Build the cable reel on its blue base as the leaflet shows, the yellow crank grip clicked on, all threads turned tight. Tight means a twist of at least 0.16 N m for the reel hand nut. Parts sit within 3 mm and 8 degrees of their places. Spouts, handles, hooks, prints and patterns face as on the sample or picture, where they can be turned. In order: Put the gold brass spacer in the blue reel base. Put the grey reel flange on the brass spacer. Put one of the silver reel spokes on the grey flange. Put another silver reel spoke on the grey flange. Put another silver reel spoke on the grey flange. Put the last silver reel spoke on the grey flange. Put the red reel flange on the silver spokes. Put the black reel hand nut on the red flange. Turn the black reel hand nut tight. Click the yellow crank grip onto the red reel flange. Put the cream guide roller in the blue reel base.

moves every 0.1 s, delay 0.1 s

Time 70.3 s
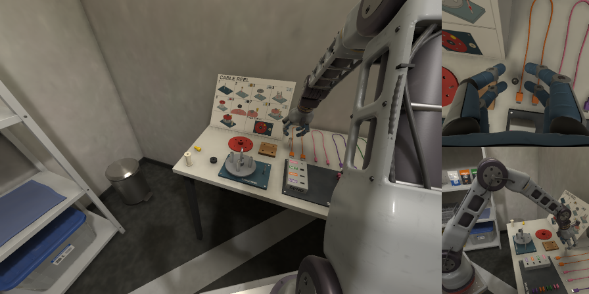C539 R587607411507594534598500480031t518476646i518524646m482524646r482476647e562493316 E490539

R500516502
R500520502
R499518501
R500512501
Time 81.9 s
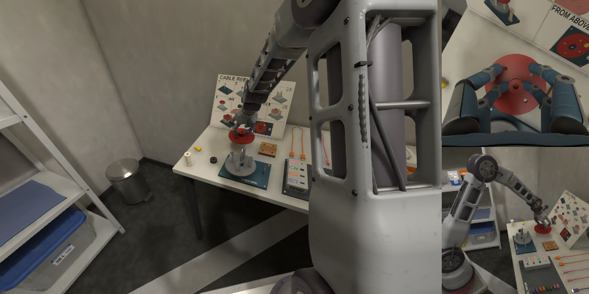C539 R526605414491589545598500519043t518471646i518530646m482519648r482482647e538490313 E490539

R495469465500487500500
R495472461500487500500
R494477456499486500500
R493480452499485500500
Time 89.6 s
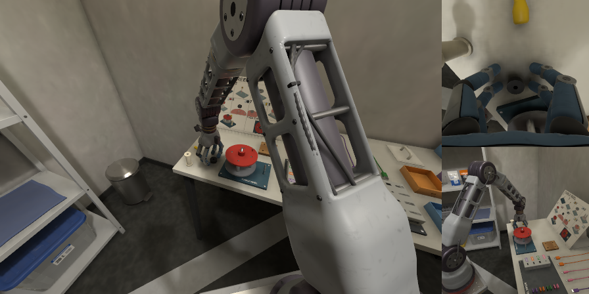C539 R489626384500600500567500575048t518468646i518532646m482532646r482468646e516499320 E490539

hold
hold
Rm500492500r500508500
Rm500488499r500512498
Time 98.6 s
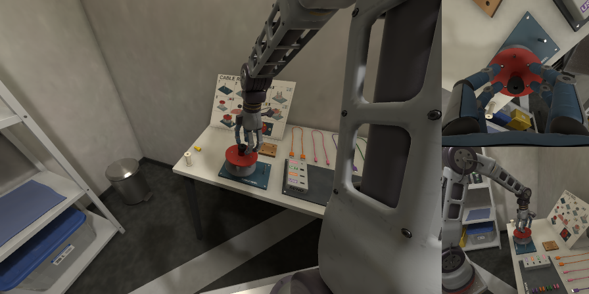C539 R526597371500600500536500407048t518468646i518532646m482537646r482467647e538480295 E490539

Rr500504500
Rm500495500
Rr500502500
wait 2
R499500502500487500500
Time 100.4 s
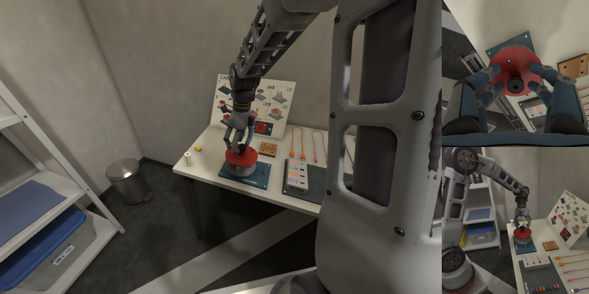C539 R518597372500600500559500581048t518468646i518532646m482531647r482471647e535481296 E490539

R499501491500438500500
R501500491500438500500
R503500491500437500500
R505500492500437500500
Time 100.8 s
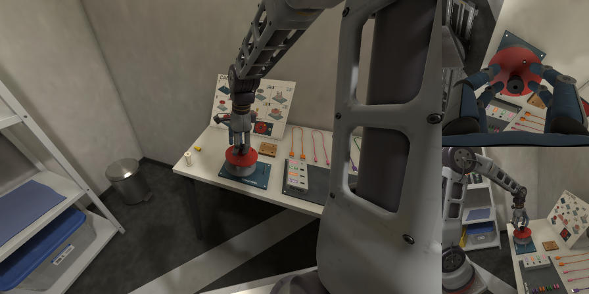C539 R517598368500600500474500597048t518468646i518532646m482531647r482471647e535479294 E490539

R506500493500438500500
R508500495500438500500
R509500497500438500500
R510500499500438500500
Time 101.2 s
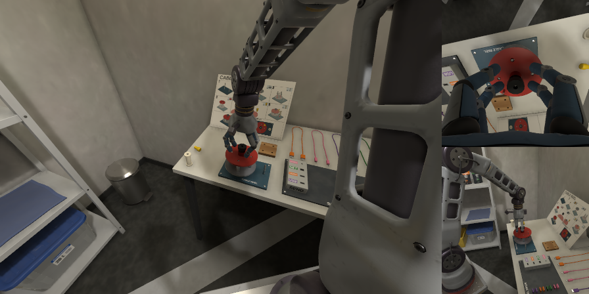C539 R520598365500600500408500540048t518468646i518532646m482531647r482471647e536478291 E490539

R509499501500437500500
R509500503500437500500
R508500505500437500500
R507500506500438500500
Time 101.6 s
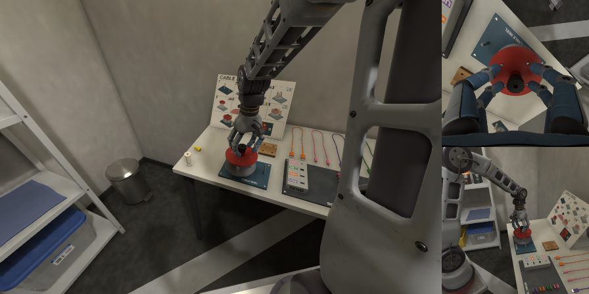C539 R524597365500600500411500454048t518468646i518532646m482531647r482471647e537478291 E490539

R505500507500440499500
R503500507501449499500
R502500506500461500500
R501500503500478500500
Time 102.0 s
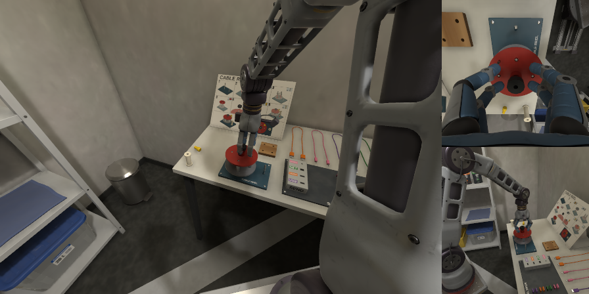C539 R526597368500600500474500403048t518468646i518532646m482531647r482471647e538479293 E490539

R500501501500492500500
hold
hold
Rm500490500r500508500
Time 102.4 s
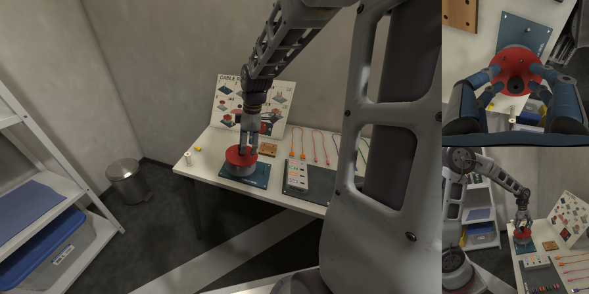C539 R526598369500600500494500400048t518468646i518532646m482531647r482471647e538479294 E490539

Rm500487500r500512500
hold
Rm500493499r500507499
Rm500488498r500511497
Rm500484496r500515496
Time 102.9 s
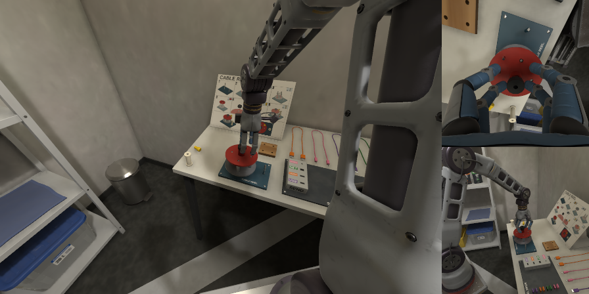C539 R526597369500600500494500400048t518468646i518532646m482522648r482477648e538479293 E490539

Rm500480494
Rm500477492
Rm500474490
Rm500473489
R500500501
hold
R500500501500502500500
R500500499500513500500
R499500497500528500500
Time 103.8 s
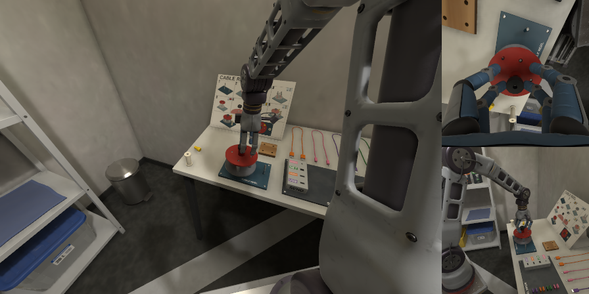C539 R526597368500600500491500400048t518468646i518532646m482521648r482477648e538479293 E490539

R498500495500545500500
R496500494500556500500
R494500494500562500500
R493500495500563500500
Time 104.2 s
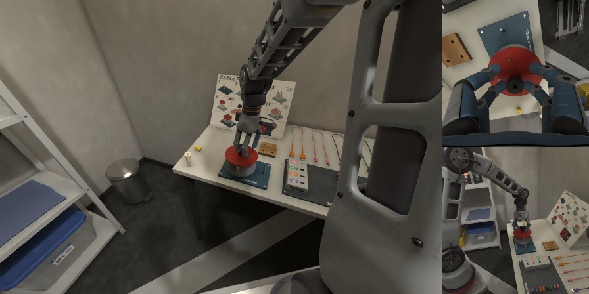C539 R525597366500600500432500426048t518468646i518532646m482521648r482477648e538478292 E490539

R492500497500563500500
R492500499500564500500
R491500501500564500500
R491500502500563500500
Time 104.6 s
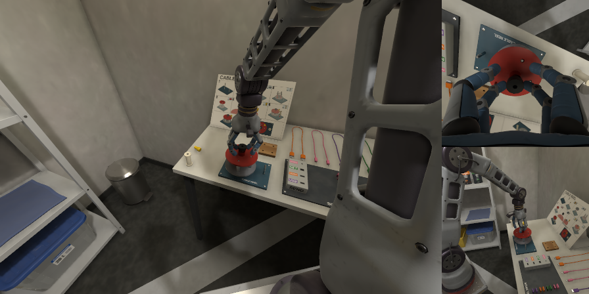C539 R521597365500600500400500507048t518468646i518532646m482520648r482477648e537478291 E490539

R493500504500563500500
R494500506500564500500
R495500507500564500500
R496501507500563501500
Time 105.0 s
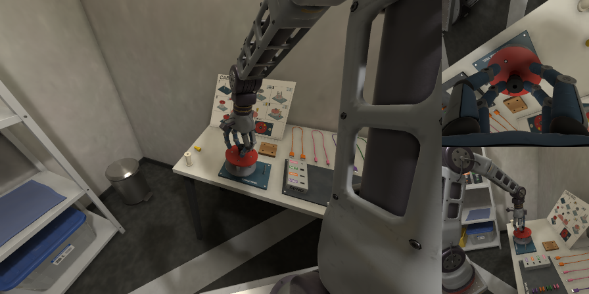C539 R518597367501600500443500582048t518468646i518532646m482520648r482476648e535479292 E490539

R498500508500563501500
R500500508500564500500
R502501508500564500500
R504500508500563500500
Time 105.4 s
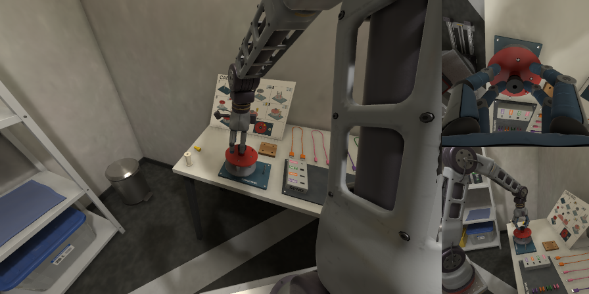C539 R517598371500600500528500596048t518468646i518532646m482520647r482476648e534480295 E490539

R506500506500563500500
R507500505500563500500
R508500503500564500500
R508500501500564500500
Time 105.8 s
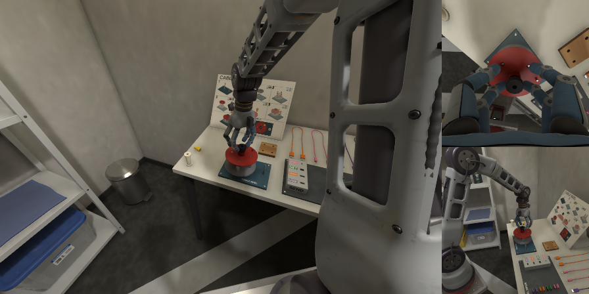C539 R520598373500600500592500539048t518468646i518532646m482519647r482476648e535481297 E490539

R508500499500563500500
R508500498500563500500
R507500496500564500500
R506500495500562500500
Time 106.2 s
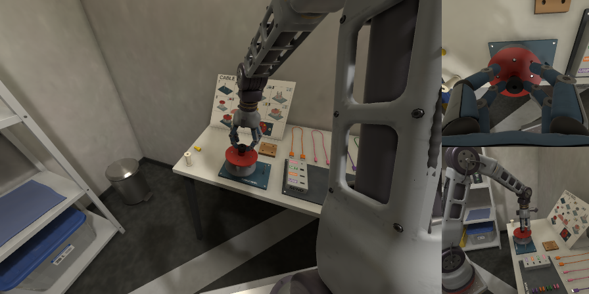C539 R524598373500600500588500452048t518468646i518532646m482520647r482476648e537481297 E490539

R504500495500552500500
R502500496500540500500
R501500498500523500500
hold
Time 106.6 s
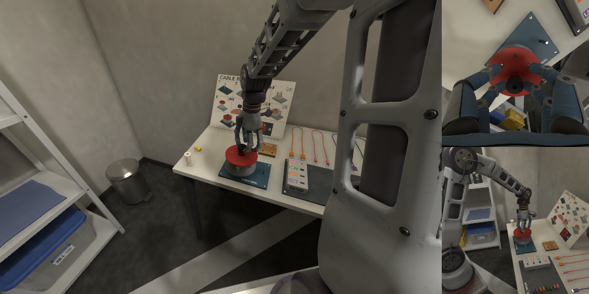C539 R526598371500600500540500408048t518468646i518532646m482520647r482476648e538480295 E490539

hold
hold
R499500502501501499500m500511500r500489500
Rm500517499r500483499
R499500501500501500500m500518499r500480499
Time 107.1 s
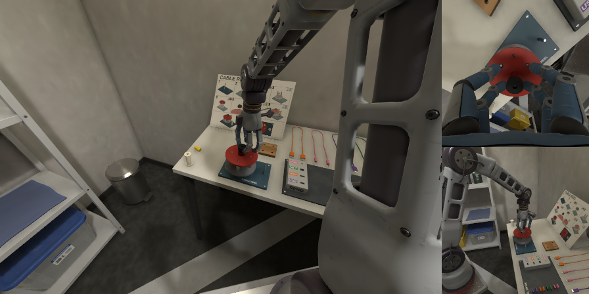C539 R526598371500600500537500407048t518468646i518532646m482521647r482476648e538480295 E490539

Rm500510500r500493500
Rm500498500r500504499
Rm500493500r500508499
Rm500493500r500507499
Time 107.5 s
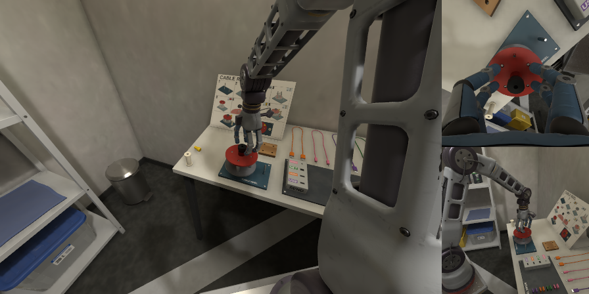C539 R526598371500600500536500407048t518468646i518532646m482536647r482462648e538480295 E490539

Rm500495500
hold
hold
R499500502500486500500
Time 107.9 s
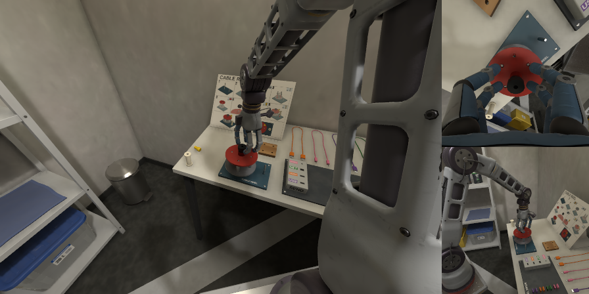C539 R526598371500600500536500407048t518468646i518532646m482528647r482468647e538480295 E490539

R498500504500471500500
R496500506500455500500
R494500506500444500500
R492500505500439500500
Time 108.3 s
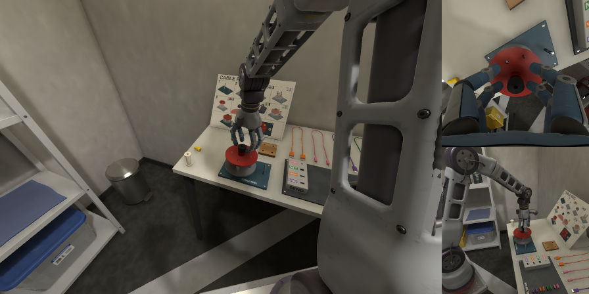C539 R525598373500600500575500433048t518468646i518532646m482528647r482469647e537480296 E490539

R491500503500438500500
R491500501500438501500
R491500499500437501500
R491500497501437500500
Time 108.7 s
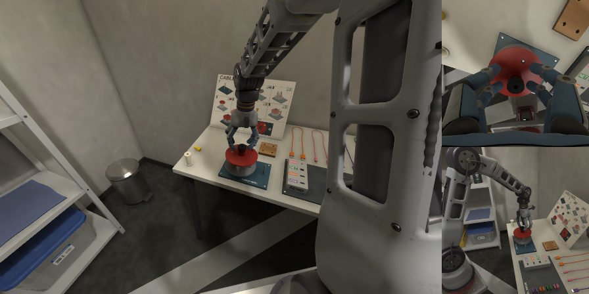C539 R521598373500600499599500516048t518468646i518532646m482528647r482469647e536481298 E490539

R491500495501438500500
R493500493500438500500
R495500492499438500500
R497500491500437500500
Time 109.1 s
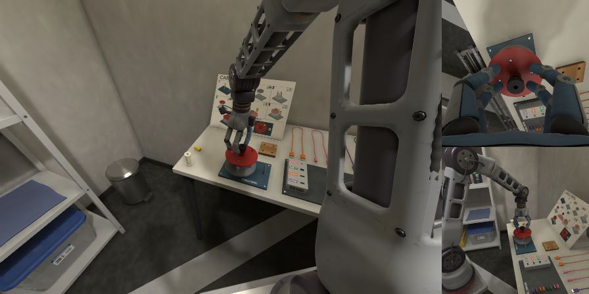C539 R518598371500600500549500587048t518468646i518532646m482528647r482469647e535481296 E490539

R499500491500437500500
R501500491500438500500
R503500491499438500500
R505500492500438500500
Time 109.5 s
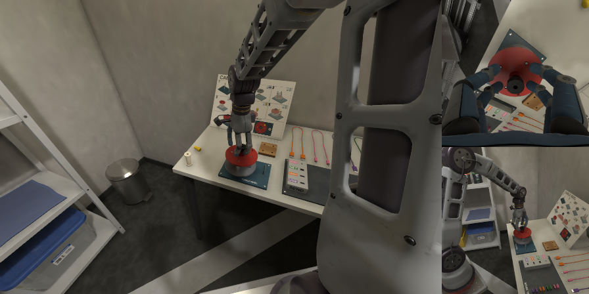C539 R517598367500600500463500593048t518468646i518532646m482528647r482469647e535479294 E490539

R507500494500437500500
R508500495500437500500
R509500497500438500500
R509500499500438500500
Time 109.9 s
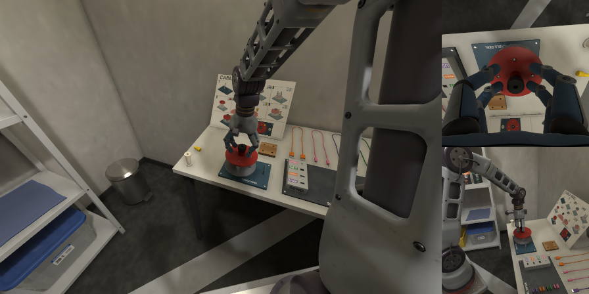C539 R520598365500600500404500529048t518468646i518532646m482528647r482469647e536478291 E490539

R510500501500437500500
R509500503500437500500
R508500505500438500500
R506500506500438499500
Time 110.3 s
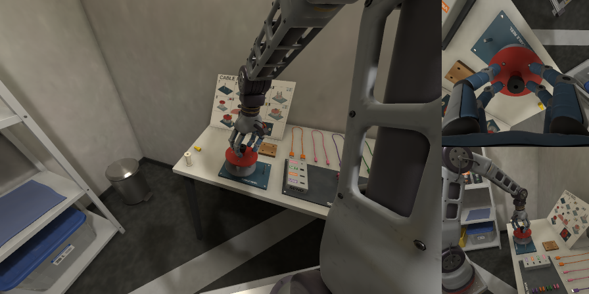C539 R524598366499600500418500443048t518468646i518532646m482528647r482469647e537478291 E490539

R505500507500439499500
R503500507500448500500
R502500506500461500500
R501500503500478500500
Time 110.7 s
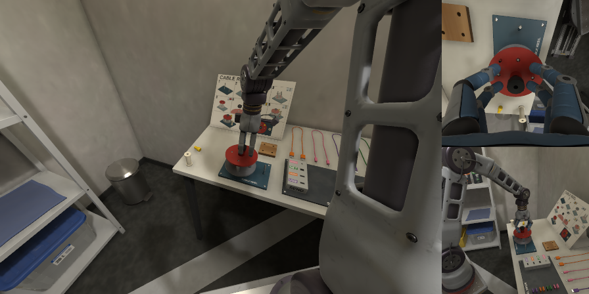C539 R526598368500600500482500402048t518468646i518532646m482528647r482469647e538479293 E490539

hold
hold
hold
Rm500490500r500513500
hold
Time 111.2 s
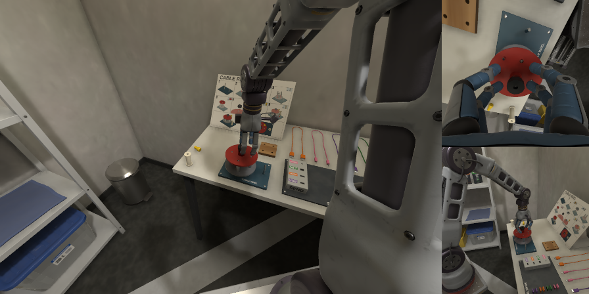C539 R526598369500600500495500400048t518468646i518532646m482528647r482469647e538479294 E490539

Rr500511500
Rm500492499r500506499
Rm500489498r500510498
Rm500485496r500514496
Rm500482494r500518495
Rm500479492r500521493
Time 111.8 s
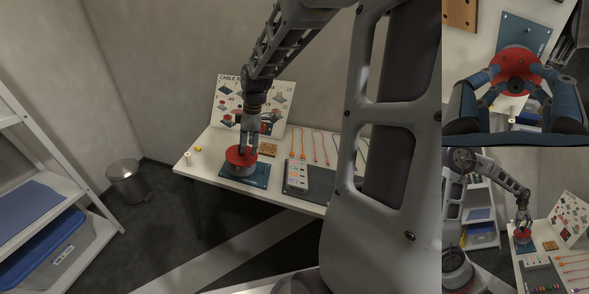C539 R526598369500600500495500400048t518468646i518532646m482522648r482478648e538479294 E490539

Rm500477490r500524491
Rm500475490r500526490
hold
hold
